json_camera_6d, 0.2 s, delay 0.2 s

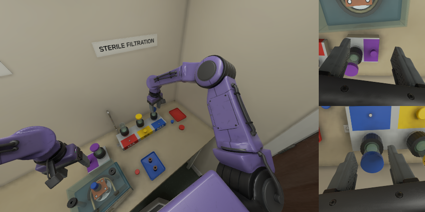R -29 17 743, -1 71 70, -72 48 -50, 51. L -327 244 418, 0 73 69, -89 31 -33, 68. Base. Camera 695, 0 -73 -69
{"right": {"position": [-0.029, 0.017, 0.743], "rotation": [0.694, 0.511, -0.508, -0.720, 0.478, -0.503], "gripper": 0.051}, "left": {"position": [-0.327, 0.244, 0.418], "rotation": [0.453, 0.613, -0.648, -0.891, 0.309, -0.331], "gripper": 0.068}, "base": [0.000, 0.000, 0.000]}

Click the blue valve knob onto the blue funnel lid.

{"right": {"position": [0.026, 0.066, 0.738], "rotation": [0.914, 0.316, -0.254, -0.402, 0.627, -0.667], "gripper": 0.046}, "left": {"position": [-0.327, 0.244, 0.418], "rotation": [0.453, 0.613, -0.647, -0.891, 0.309, -0.332], "gripper": 0.068}, "base": [0.000, 0.000, 0.000]}
